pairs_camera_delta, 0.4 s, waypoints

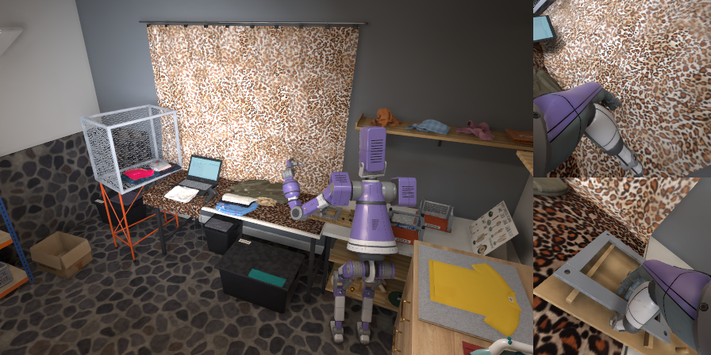R 426 285 2432, -3 92 39, 41 -34 84, 39, tips 15 20 124, 24 74 126, 6 74 125, -10 40 66. L 235 -123 2374, 77 -25 58, 64 34 -70, 96, tips 15 12 123, 21 -106 124, 4 -106 125, -13 -107 122. Base. Camera 1340, 1 -90 -43

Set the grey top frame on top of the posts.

R: position x=+0 y=-1 z=+0 rotation rx=+0.4 ry=+0.1 rz=-0.3 grip=-8 thumb thumb_x=+0 thumb_y=+4 thumb_z=+1 index index_x=+0 index_y=-6 index_z=+0 middle middle_x=+0 middle_y=-5 middle_z=+0 ring ring_x=+0 ring_y=+0 ring_z=+0 | L: position x=+0 y=+0 z=+0 rotation rx=+0.0 ry=+0.0 rz=-0.1 middle middle_x=+0 middle_y=+0 middle_z=+0 | base forward=+0 left=+0 turn_left=+0.0
